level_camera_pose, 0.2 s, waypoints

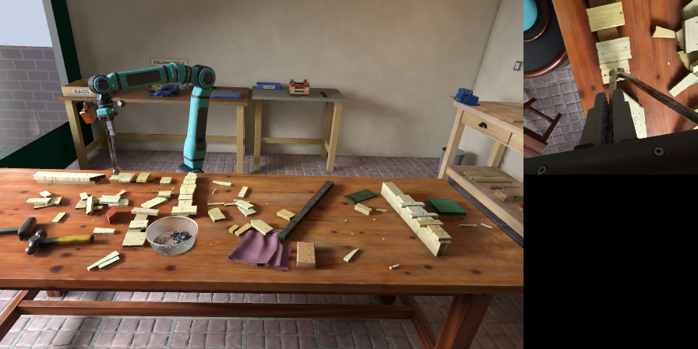R -691 529 1501, 14 99 -9, 4 -10 -99, 7. Base. Camera 1543, 2 44 90, 100 -4 0
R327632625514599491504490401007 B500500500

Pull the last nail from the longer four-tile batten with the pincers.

R328633625514598490504490401000
